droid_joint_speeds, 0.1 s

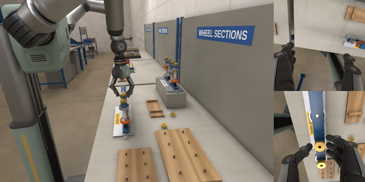R joints 123 17 -131 129 -48 7 -161, 390 -95 177, 1 0 -100, 100 -10 1, 36, tips 0 -28 145, 23 26 147, 0 26 147, -23 26 147. L joints 147 57 -140 125 -75 23 -121, 425 331 301, 0 0 -100, 0 -100 0, 126, tips 0 76 145, 23 -74 147, 0 -74 147, -23 -74 147. Torso joints 848. Base. Camera 332 -915 488, 15 93 -35, 98 -17 -5

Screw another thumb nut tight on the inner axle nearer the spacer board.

[0.00, 0.01, 0.00, 0.00, -0.01, 0.00, 0.04, 0.79, 0.000, 0.020, 0.000, 0.000, -0.015, 0.000, 0.000, -0.016, 0.000, 0.000, -0.015, 0.000, 0.00, 0.00, 0.00, 0.00, 0.00, 0.00, 0.00, 0.00, 0.000, 0.000, 0.000, 0.000, 0.000, 0.000, 0.000, 0.000, 0.000, 0.000, 0.000, 0.000, 0.000, 0.000, 0.000, 0.00]
